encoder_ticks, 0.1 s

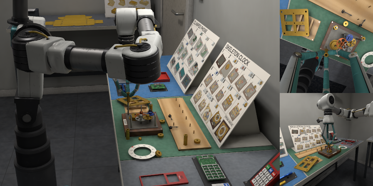R joints 98 40 -81 122 -85 98 3, 390 -74 118, 1 0 -100, -17 -98 0, 8, tips 0 -12 199, 10 5 199, -8 4 200. Torso joints 260. Camera 180 -1413 683, 17 91 -38, 98 -19 -1
3165,2498,1129,3434,1086,3167,2078,8,0,-12,199,10,5,199,-8,4,200,260

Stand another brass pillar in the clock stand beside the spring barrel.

3161,2498,1128,3431,1084,3165,2075,0,0,-7,198,4,2,197,-2,0,197,260
